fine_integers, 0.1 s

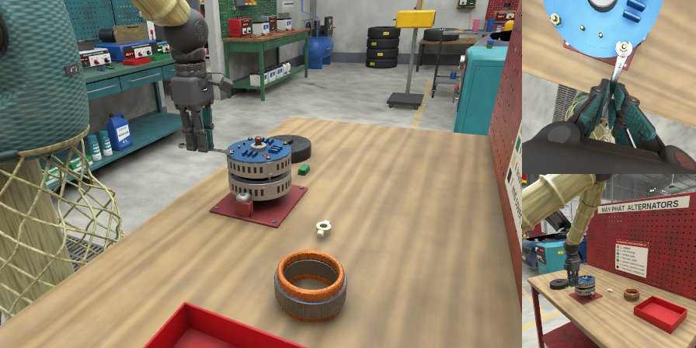R 587 -208 151, 0 0 -100, -31 -95 0, 10. Camera 802 -954 424, -10 90 -42, 100 9 -4
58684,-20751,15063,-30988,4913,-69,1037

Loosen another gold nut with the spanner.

58489,-22726,15134,-31470,966,-102,44
